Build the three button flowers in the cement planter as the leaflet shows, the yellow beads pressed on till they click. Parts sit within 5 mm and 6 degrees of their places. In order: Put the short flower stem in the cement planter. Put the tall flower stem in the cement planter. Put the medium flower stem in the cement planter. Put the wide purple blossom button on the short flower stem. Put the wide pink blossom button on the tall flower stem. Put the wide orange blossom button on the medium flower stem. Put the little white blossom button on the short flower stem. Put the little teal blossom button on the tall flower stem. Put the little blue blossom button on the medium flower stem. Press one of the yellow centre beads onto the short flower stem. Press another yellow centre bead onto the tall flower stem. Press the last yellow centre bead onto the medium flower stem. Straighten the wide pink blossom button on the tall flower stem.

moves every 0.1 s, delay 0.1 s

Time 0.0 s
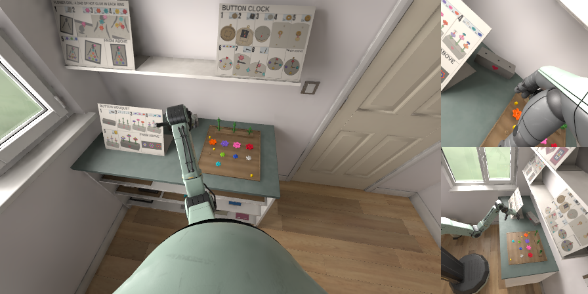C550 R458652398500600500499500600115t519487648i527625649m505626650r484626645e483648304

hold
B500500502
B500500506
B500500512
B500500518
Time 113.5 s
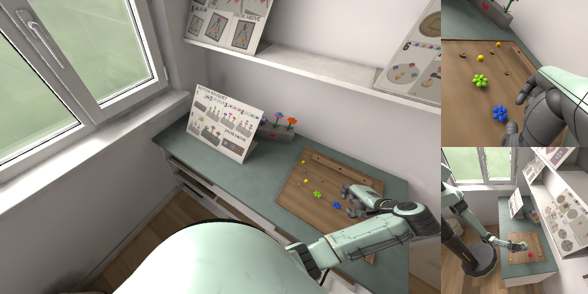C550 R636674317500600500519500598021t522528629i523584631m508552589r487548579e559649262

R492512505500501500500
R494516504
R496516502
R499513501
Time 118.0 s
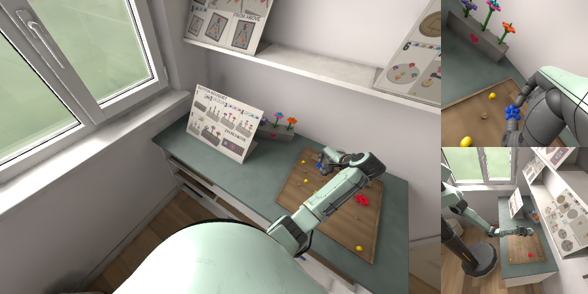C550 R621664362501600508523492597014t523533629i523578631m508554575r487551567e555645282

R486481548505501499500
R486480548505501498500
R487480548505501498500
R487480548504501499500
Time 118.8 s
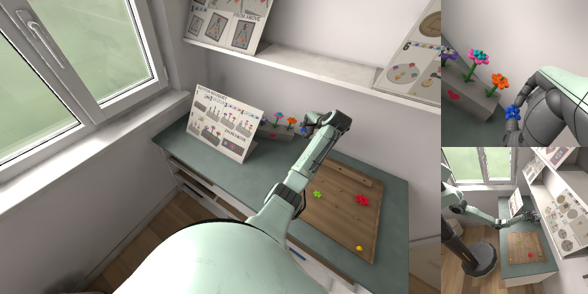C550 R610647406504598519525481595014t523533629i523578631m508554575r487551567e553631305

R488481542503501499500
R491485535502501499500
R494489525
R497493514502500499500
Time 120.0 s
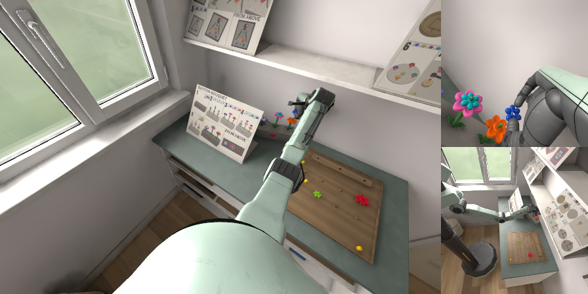C550 R604639428505598520525479594014t521533629i523578631m508554575r487551567e552616319

R501512502491499501500
R500511501493499501500
R499512500496499501500
R500510500
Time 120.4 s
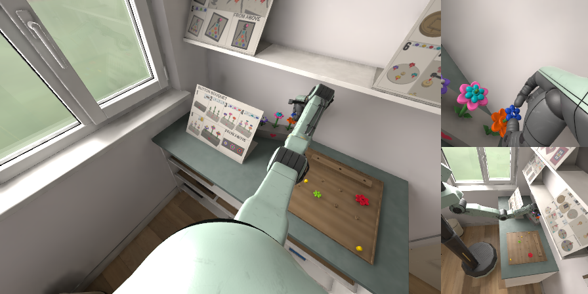C550 R604644428502600508523492597014t521533629i523578631m508554575r487551567e554607323

R500507500
Rt501504498
hold
hold
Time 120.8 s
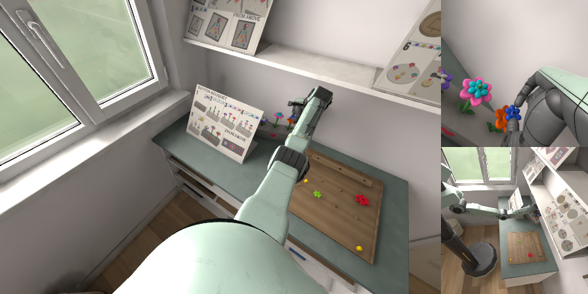C550 R604647428501600507523493597014t521533629i523578631m508554575r487551567e554607323

hold
R500500499
R500502499
R500504500
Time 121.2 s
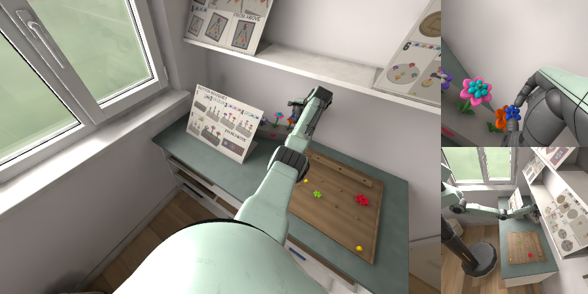C550 R604647428501600507523493597014t522533629i523578631m508554575r487551567e554607323

R500505500
R500505500
R500506500
R500505500
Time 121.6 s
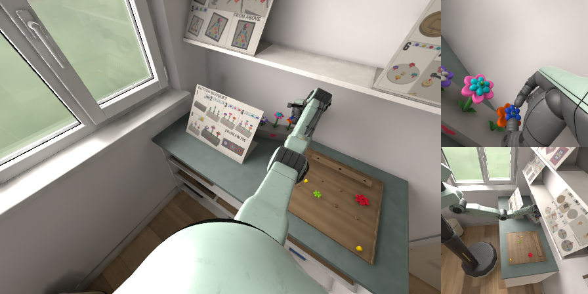C550 R604650428501600507523493597014t522533629i523578631m508554575r487551567e554608323

R499505500
hold
hold
hold
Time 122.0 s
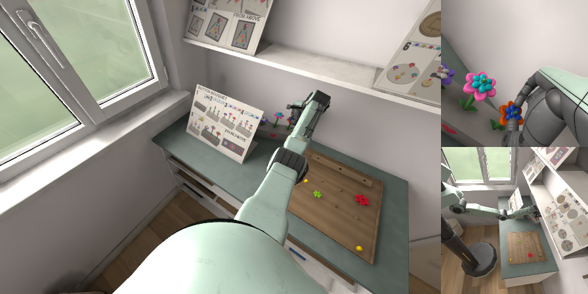C550 R604651428501600507523493597014t522533629i523578631m508554575r487551567e553608323

Rt500502499i501496499
R500500500t500500501i500499500
Rt500499500i500501500
hold
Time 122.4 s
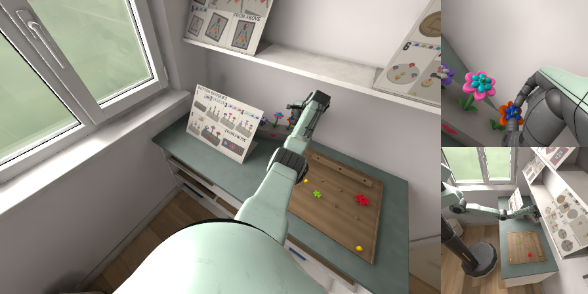C550 R604651428501600507523493597014t522533629i524578631m508554575r487551567e553608323

Rt500498500i500502500
Rt500496500i499505500m500499505r500498504
Ri499506499m500498509r500499506
R500498500i499504499m500499510r500499506
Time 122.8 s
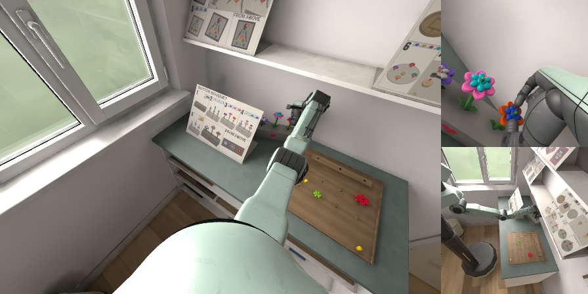C550 R604651428501600507523493597017t522531629i523580631m508554576r487551568e553608323

R500494500m500500507r500499507
R501490499m500500505r500499506
R505490497r500499505
R511494493m500500502
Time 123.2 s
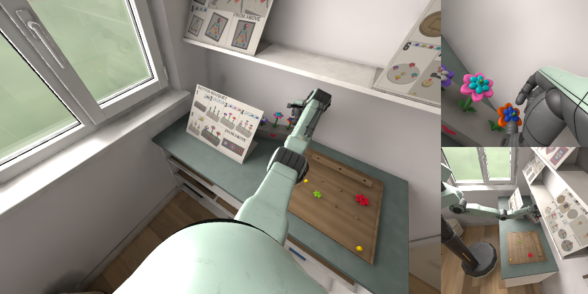C550 R604649428501600507523493597021t522528629i522584630m508552587r487549577e553608323

R520500487499501500500
R529506480499503500500
R533511474499504501500
R532517469498504501500
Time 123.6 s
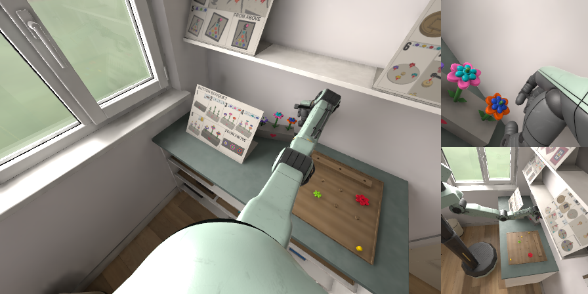C550 R612649422502600506525493597021t522528629i522584630m508552589r487549580e558607320

R524521465498504500500
R514524463499504500500
R504527461498505501500
R497528459498505501500
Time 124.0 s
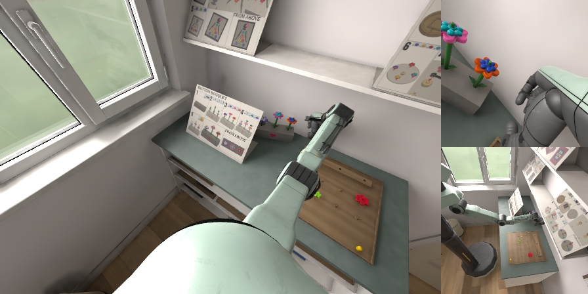C550 R623658407501600504531495595021t522528629i522584630m508552589r487549580e561616311

R493528456498505501500
R490525455498504501500
R491521458498504500500
R492517463498503500500
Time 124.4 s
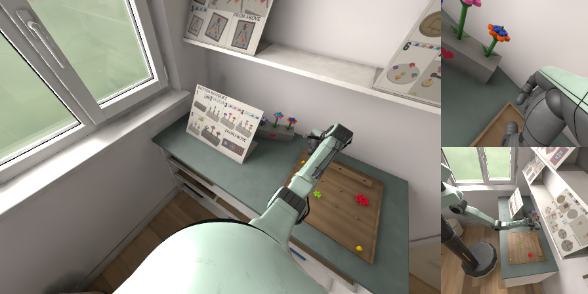C550 R620669388500600502538498592021t522528629i522584630m508552589r487549580e555635298

R494512471498502501500
R497508481
R498505491
hold
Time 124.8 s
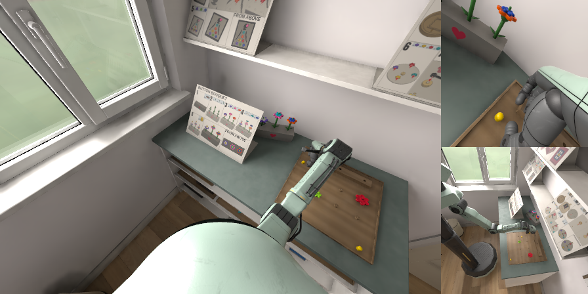C550 R618675375500600501541499591021t522528629i522584630m508552589r487549580e550644290

hold
hold
R497503503t500502500i500498500
R494507506t500505499i500495500
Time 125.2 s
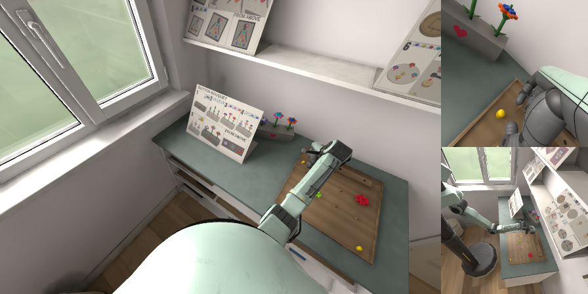C550 R618675375500600500541500591021t522528629i522584630m508552589r487549580e550644289

R493513507
R494517506i500496500
R497517503t500502500i500498500
R499513500
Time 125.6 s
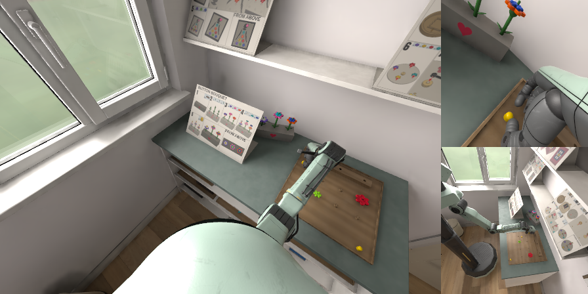C550 R615680377500600500541500591014t522533628i523579630m508552589r487549580e548645290

R500506500t500499500i500498499
Rt501503499i501494498m500500498r500500498
Rt500499500i500499500m500500501r500500501
Rt500501501i500502501r500500501
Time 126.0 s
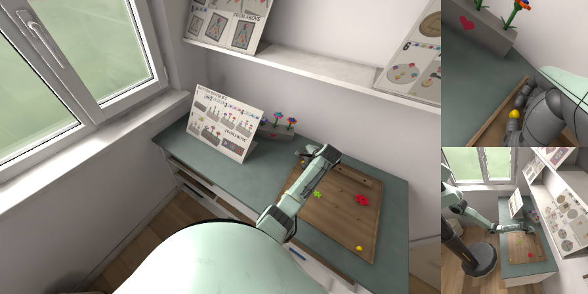C550 R615684378500600500541500591011t522534628i524576630m508552589r487549579e547646289

Rt500500501i500500501r500500501
Rt500504500i500496500
Rt500505500i500495500
Ri501495500
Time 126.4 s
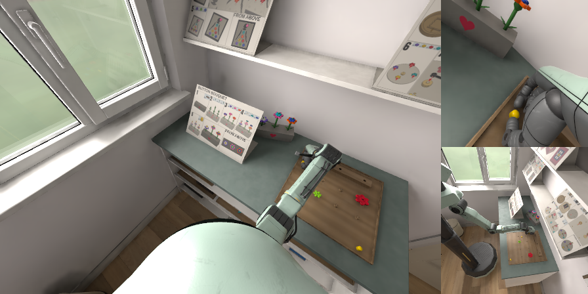C550 R615684378500600500541500591009t522536629i524575630m508552590r487549580e547646289

Ri501495500
Rt500499500i500498500
Rt500499499i500499499m500500499r500500499
Rt500502498i500498498m500500496r500500497
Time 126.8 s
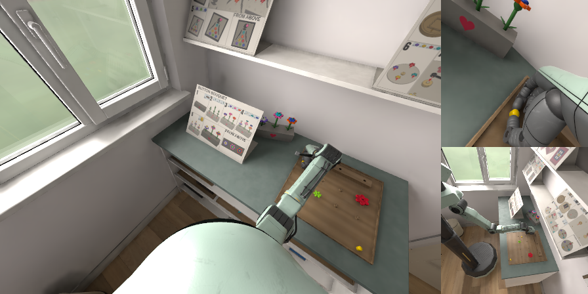C550 R615684378500600500541500591004t522539629i524571631m508552590r487549580e547646289

Rt501505497i501496497r500500496
R500496500m500500496
R500492500t501506498i501495499m500500496r500500497
R497489502m500500496r500500497
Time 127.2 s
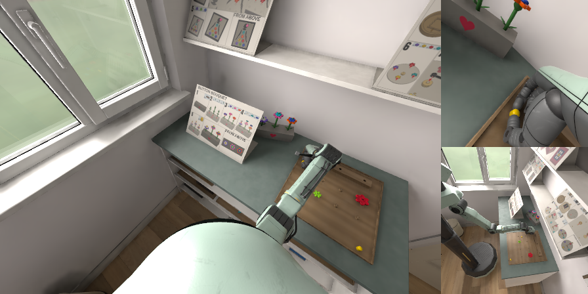C550 R615683378500600500541500591003t522539628i525570629m508553586r487549576e547646289

R492488506t500505499m500500496r500500497
R483485513500499500500i500494498m500500496r500501497
R475482518t501506498m500500496r500501497
R469477523500498500500
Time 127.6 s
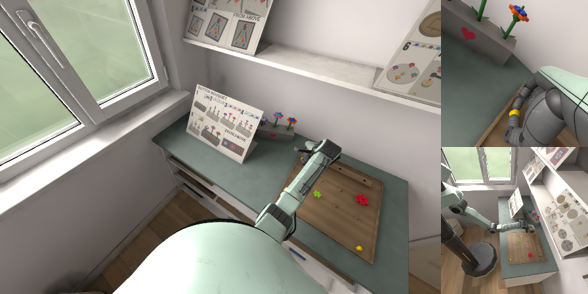C550 R611678380500600500541500591002t522540628i524569630m508553581r487549572e546645291

R466474525499497500500t501506498i501494497m500501497r500501497
R466471525499497500500
R466470525500497501500
R466469525500496501500r499501498
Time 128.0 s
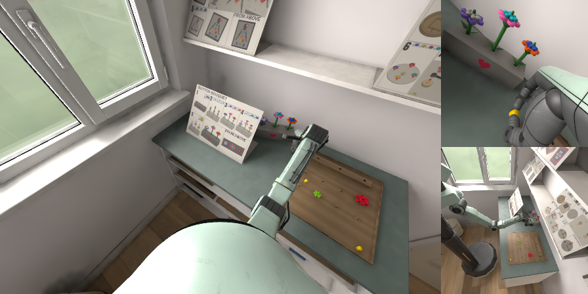C550 R597667391501600500538500593002t523540628i524569631m508554577r487550569e542643298

R468469525500496500500
R469469527500497500500
R470471529500497501500
R472474534500496501500
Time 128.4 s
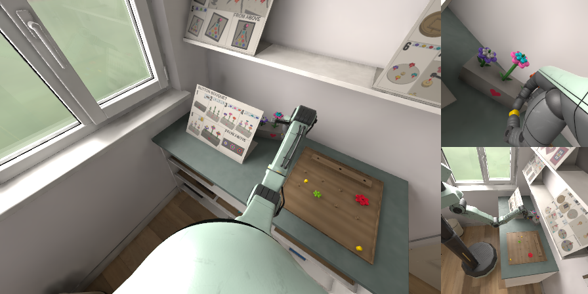C550 R583653402500600500533500594003t523540628i524569631m508554576r486551567e539638308

R475479539500496500500
R478485543500497500500
R481492546501497500500
R485497544
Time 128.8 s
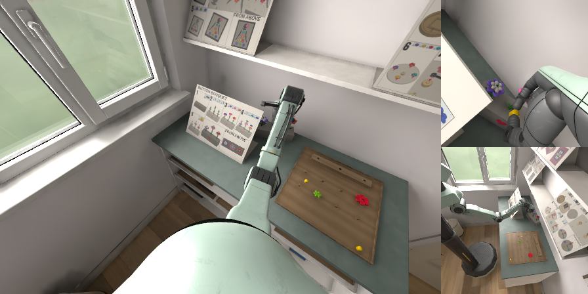C550 R571644419500600499528501596003t523540628i524569631m508554576r486551567e536626320

R489500539501499500500
R492502530501499500500
R495502520
R499501510
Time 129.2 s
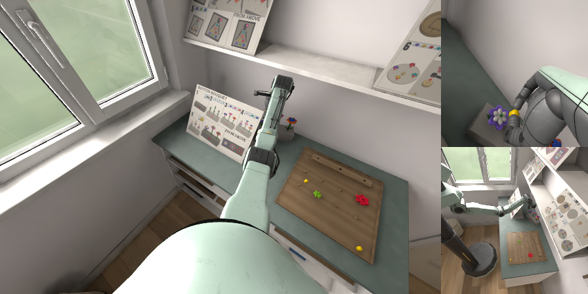C550 R566644436499600499525502597003t523540628i524569631m508554576r486551567e534613330

hold
hold
R500501499
hold
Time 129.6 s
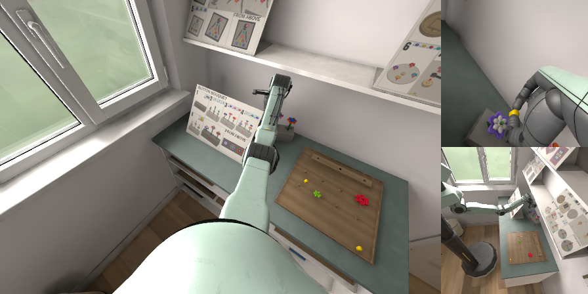C550 R565644438499600500525500597003t523540628i524569631m508554576r486551567e534611331

R500505500
R501510500
R501515499
R500518499
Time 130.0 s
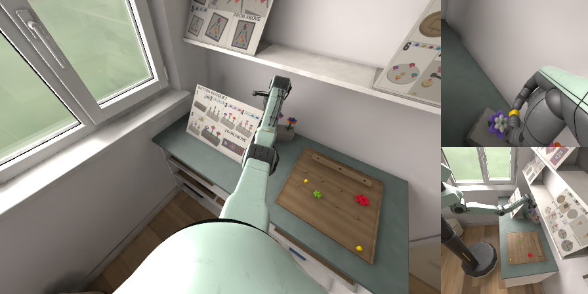C550 R566646438499600500525500597003t523540628i524569631m508554576r486551567e534612331

R500516500
R500511500
R500506500
hold
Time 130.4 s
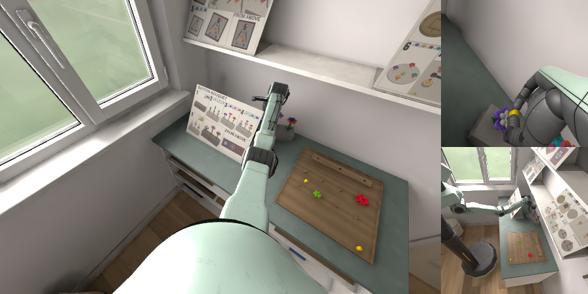C550 R566653438499600500525500597003t523540628i524569631m508554576r486551567e534614329

hold
hold
hold
R500500499
R500501499
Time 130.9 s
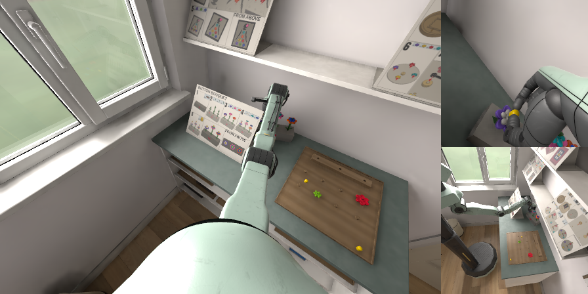C550 R566653438499600500525500597003t523540628i524569631m508554576r486551567e533614329

R500503499
R500505500
R500505500
hold
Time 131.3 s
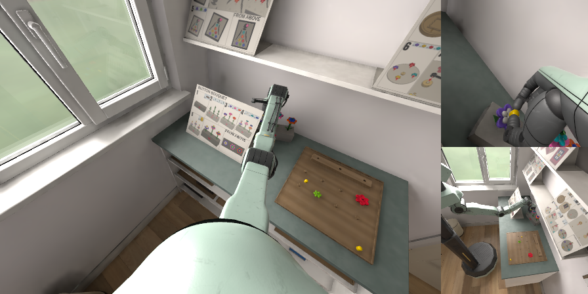C550 R566655438499600500525500597003t523540628i524569631m508554576r486551567e533615329

hold
R500500500
hold
hold
R500504500t501509497i502490494m500500501r501500502
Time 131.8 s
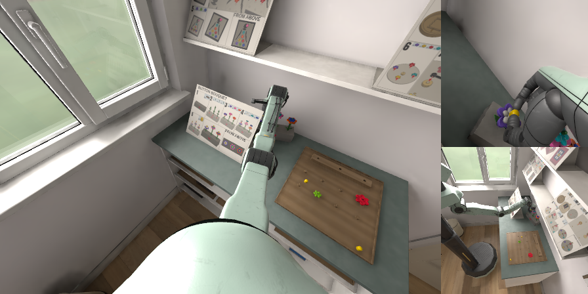C550 R566655438499600500525500597003t523540628i524569631m508554576r486551567e533615329

R500508500t501515494i503485491
R500510499t502516493i504484490r500500501
R500512499m500500499r500500499
R500513499
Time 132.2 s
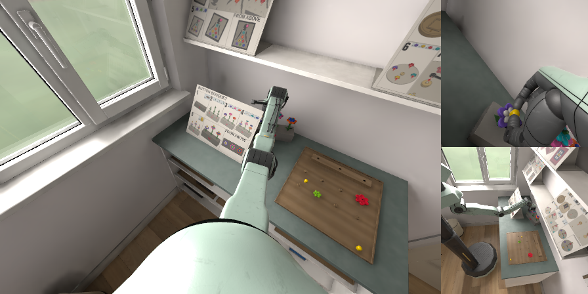C550 R566656439500600501525499597002t522540628i524569630m508554577r486551568e534616329

R500514499
hold
R499512499499499500500
R499506499499498500500
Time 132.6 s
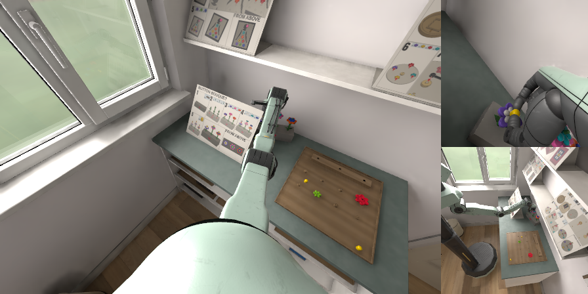C550 R566657439500600501525499597002t522540628i524569630m508554576r487551567e534616329

R499500499498497500500
R500499500
hold
Rt502515494i503485492r500501500
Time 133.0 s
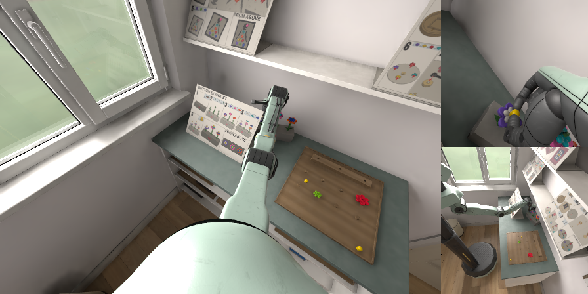C550 R566656438500600500522500598002t522540628i524569630m508554576r487551567e534615328

Rt502511496i502489494m500501499r500501499
Rt502507498i502492496
Rt501504499i501495498
R500500500t500501500i500499500m500499501r500499501
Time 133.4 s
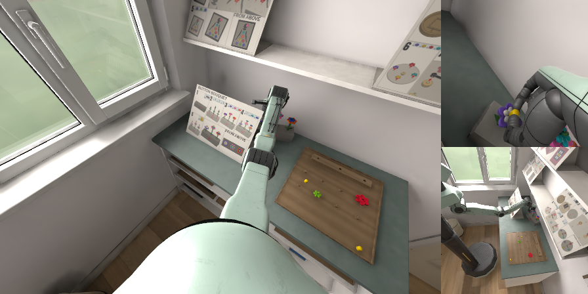C550 R566656438500600500522500598003t522540629i525569631m508555575r486552567e534615329

Rt499500500i499500500
R500500500t500499500i500501500
Rt500499499i500501499
Rt500499499i500501499
Rt500496499i499504499
Rt501493502i499509500m500499506r500498505
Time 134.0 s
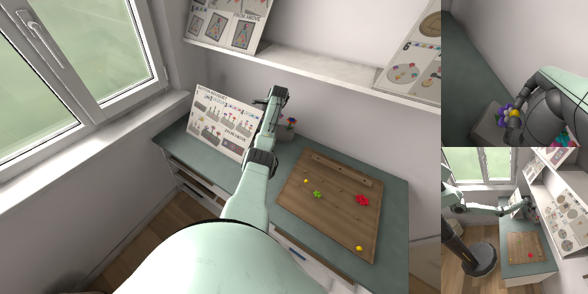C550 R566656438500600500522500598005t522538628i524571630m508553576r487551568e534615329

Rt500496500i499507500m500500507r500499506
Rt500499500i499503500m500500507r500499506
Rt500502499m499500507r500499507
Rt500502500i500499500m499499506
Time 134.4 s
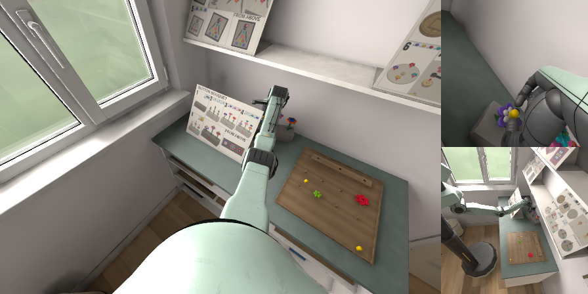C550 R566656438500600500522500598014t522533629i523579630m508553583r487550573e534615329

R500497500r500499504
R500492500m500500502
R500487498r500500501
R502485492
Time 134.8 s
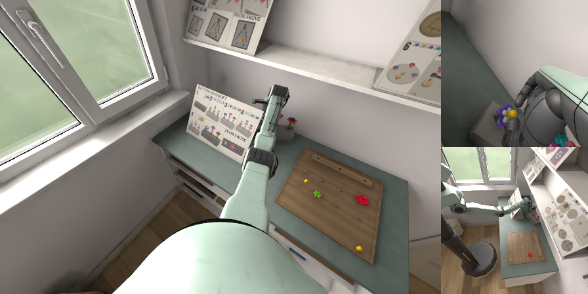C550 R566654438500600500522500598011t522535629i523578630m508552589r487548579e534615329

R505484483
R509482471500499500500
R512480461500498500500
R515482454
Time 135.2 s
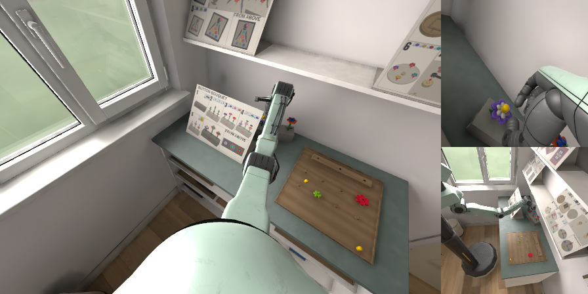C550 R568647431500600501522499598011t522535629i523578630m508552589r487548580e535620325

R517486451499498501500
R520493450499497501500
R522500450498497500500
R523509452498497500500
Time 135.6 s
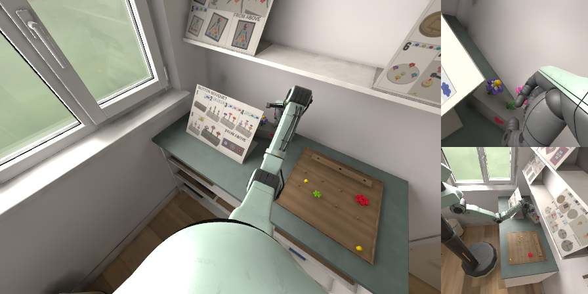C550 R575641410500600502519498598011t522535629i523578630m508552589r487548580e540630315

R524517454
R525524457499498501500
R525527459499497501500
R525529460499497501500
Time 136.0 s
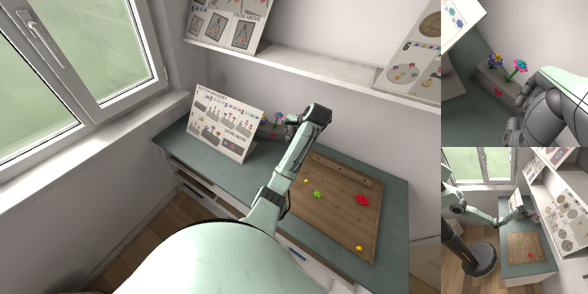C550 R585647390501600501515499599011t522535629i523578630m508552589r487548580e544640302

R525529461499497500500
R526529461499498500500
R526528461499498500500
R526527460499498500500
